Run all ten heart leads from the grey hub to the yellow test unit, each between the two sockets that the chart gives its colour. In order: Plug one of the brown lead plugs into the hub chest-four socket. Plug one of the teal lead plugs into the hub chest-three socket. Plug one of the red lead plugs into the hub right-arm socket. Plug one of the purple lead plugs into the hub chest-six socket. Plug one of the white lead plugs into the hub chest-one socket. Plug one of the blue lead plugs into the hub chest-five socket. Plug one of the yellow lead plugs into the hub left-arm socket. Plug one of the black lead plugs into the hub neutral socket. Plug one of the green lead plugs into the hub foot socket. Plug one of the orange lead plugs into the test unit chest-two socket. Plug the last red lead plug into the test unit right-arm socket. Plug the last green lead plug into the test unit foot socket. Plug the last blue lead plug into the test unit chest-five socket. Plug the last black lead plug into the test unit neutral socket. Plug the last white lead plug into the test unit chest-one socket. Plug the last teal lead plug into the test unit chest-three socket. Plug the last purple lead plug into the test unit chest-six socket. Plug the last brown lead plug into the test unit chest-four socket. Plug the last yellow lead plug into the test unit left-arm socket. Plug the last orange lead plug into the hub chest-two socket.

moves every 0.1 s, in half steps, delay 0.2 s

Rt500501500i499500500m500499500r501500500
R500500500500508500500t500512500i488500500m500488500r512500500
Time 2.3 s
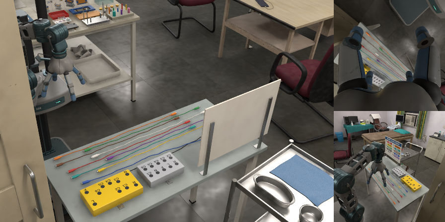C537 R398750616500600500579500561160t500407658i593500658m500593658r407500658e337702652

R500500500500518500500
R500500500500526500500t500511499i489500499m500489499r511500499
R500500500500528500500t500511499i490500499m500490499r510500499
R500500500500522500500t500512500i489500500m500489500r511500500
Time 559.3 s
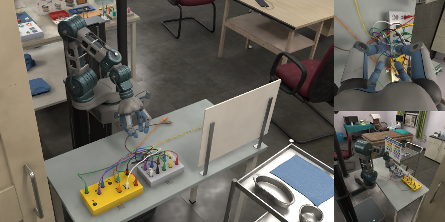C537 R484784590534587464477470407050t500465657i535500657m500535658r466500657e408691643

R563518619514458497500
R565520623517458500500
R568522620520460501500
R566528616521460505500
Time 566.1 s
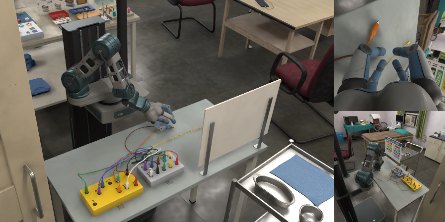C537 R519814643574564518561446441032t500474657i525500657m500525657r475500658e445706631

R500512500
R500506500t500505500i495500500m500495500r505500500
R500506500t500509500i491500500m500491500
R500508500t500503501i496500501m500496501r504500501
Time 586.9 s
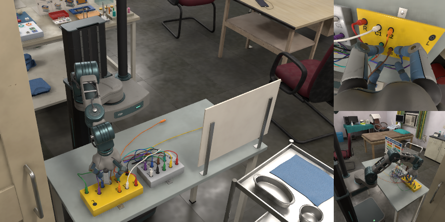C537 R456799535503599512400504498051t500467657i530500658m500537656r466500657e430712591

R504432509453498501500t500505500i494500500m500498501r505500500
R524450529468484500500t500505500m500490501
R547472550478470500500t500505500m500489501r505500500
R568488570482458498500t500501500i498500499m500498500r501500500
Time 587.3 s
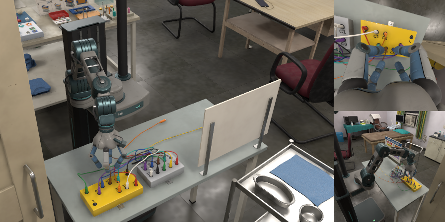C537 R456785536503597477400503497046t500470657i530500658m500535657r470500657e425700613

R575496578484452498500t500508497i488500495m500492496r511500496
R576500580483450496500t500502500i499500500m500496500r502500500
R572502575481448496500t500505498i492500497m500489497r508500497
R567502575481448496500t500508496i487500494m500483493r513500494
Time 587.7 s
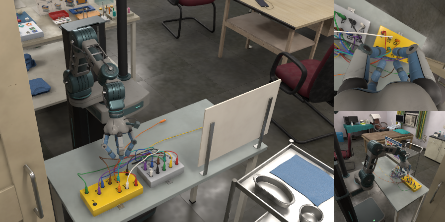C537 R468781548513593465405501470034t500476657i523500657m500528657r475500657e422694627

R566502571481448496500t500498501i504500501m500501501r497500501e486498535
R565504569481450496500r493500503
R565506567481448496500i511500505
R565506567481448496500
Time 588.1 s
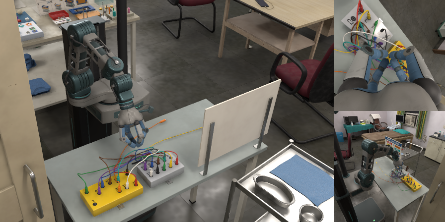C537 R484781564529587459422497437014t500482654i513500653m500515653r485500653e419692635

R564506565481448496500i502500501
R562504566481448496500
R561506564481448496500
R564508565481448496500
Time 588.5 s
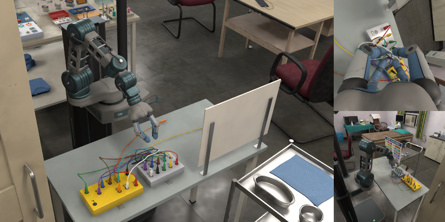C537 R498782578545580462450487414028t500476657i524500658m500524657r476500657e418692639

R564510565481448496500
R566510565483448496500
R566510565483448496500
R566512567483448496500e535510486
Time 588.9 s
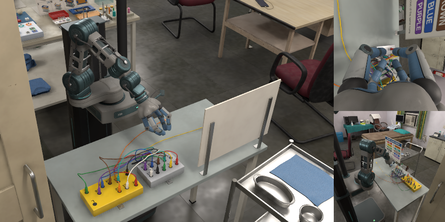C537 R511783591560574471485475404029t500476657i524500658m500524657r476500657e421692638

R567514568485448495500e543514483
R568514570485448495500
R572514569485448495500
R575518572487446494500
